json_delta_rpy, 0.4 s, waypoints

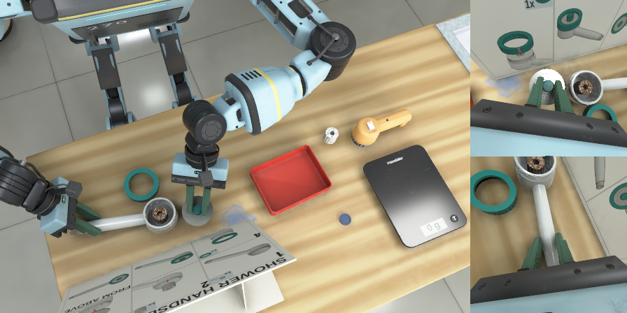R 553 -182 24, 30 49 -82, 95 -10 29, 26. L 590 44 59, 54 -24 -81, -40 -92 0, 20. Base. Camera 874 6 997, -37 15 -92, 28 96 4

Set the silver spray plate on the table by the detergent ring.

{"right": {"position": {"x": 0.1, "y": -0.2, "z": 0.0}, "rotation": {"roll": -0.1, "pitch": -0.1, "yaw": 0.0}, "grip": 0.00}, "left": {"position": {"x": -0.1, "y": 1.7, "z": -32.0}, "rotation": {"roll": 0.1, "pitch": 0.0, "yaw": 1.0}, "grip": 0.00}}
